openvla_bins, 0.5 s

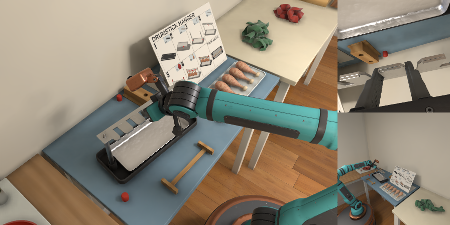R -65 -9 907, -50 11 86, -71 51 -48, 35. Camera 838, 0 -69 -73

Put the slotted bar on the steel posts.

128 129 129 127 128 128 116
